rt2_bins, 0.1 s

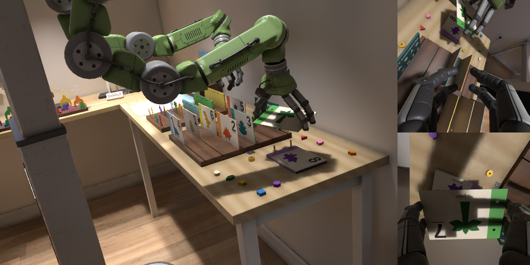R 492 -287 107, 16 10 -98, -25 97 6, 126, tips 18 -80 143, 18 80 143, -18 80 143, -18 -80 143. L 500 -30 186, -33 -57 -75, -84 -18 51, 22, tips 18 19 146, 18 -19 147, -18 -19 146, -18 18 146. Base. Camera -173 -1024 454, 44 83 -34, 85 -51 -16

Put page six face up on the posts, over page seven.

0 129 125 121 126 135 113 0 128 128 128 128 128 128 128 128 128 128 128 128 122 144 124 133 109 114 211 128 128 128 128 128 128 128 128 128 128 128 128 128 128 128
